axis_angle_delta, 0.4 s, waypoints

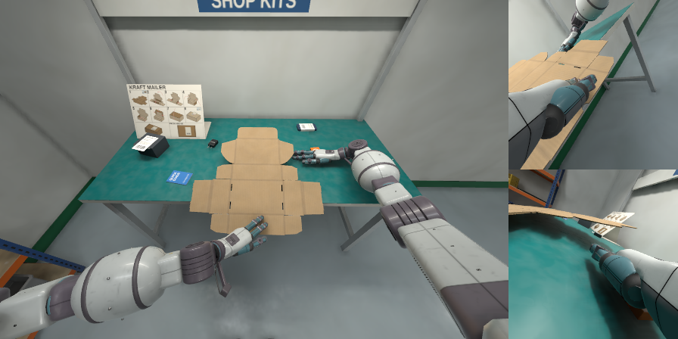R 829 -312 746, 1 40 -92, 33 86 38, 33, tips 73 128 91, 37 172 126, 6 190 126. L 407 41 749, 11 -8 -99, -75 65 -13, 36, tips 73 -128 92, 37 -177 120, 6 -191 125. Base. Head 0 48. Camera 190 -1 1450, 67 0 -74, 0 -100 0

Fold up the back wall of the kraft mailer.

right position: 0.2 10.2 0.0; rotation: 0.54 -0.84 0.08 0.2; gripper: 3.3; thumb: 0.0 0.1 0.0; index: 0.0 0.4 -0.6; middle: 0.0 0.0 0.0
left position: 0.0 0.0 0.0; rotation: 0.48 0.84 -0.23 0.2; gripper: 3.5; thumb: 0.1 0.0 0.1; index: 0.0 0.0 0.0; middle: 0.1 0.1 0.2
base: 0.0 0.0 0.0
head: -0.1 0.0
